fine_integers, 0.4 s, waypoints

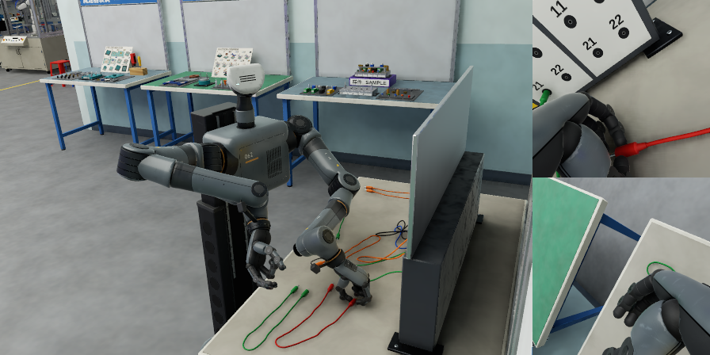R 527 -346 205, 97 -9 -24, -25 -52 -82, 37, tips 17 20 124, 26 73 124, 6 74 125, -13 40 67. L 587 -85 -1, 1 1 -100, -88 -47 -1, 2, tips 18 -31 107, 25 -57 109, 6 -44 75, -13 -40 66. Base. Camera 1314 -1063 921, -69 62 -39, 69 72 -6
52700,-34606,20454,-18108,10973,-14969,3661,1662,2015,12375,2591,7299,12436,560,7354,12468,-1311,4042,6721,58734,-8522,-129,-26823,16107,1,240,1760,-3149,10709,2485,-5695,10871,560,-4383,7514,-1313,-4050,6640,0,0,0

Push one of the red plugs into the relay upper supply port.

52642,-33971,20368,-18139,10883,-14914,3646,1654,2026,12375,2581,7288,12435,560,7348,12471,-1305,4094,6775,58722,-8429,-68,-26829,16097,62,0,1861,-3853,10404,2485,-4894,10465,560,-4390,7037,-1317,-4056,6197,1,0,3
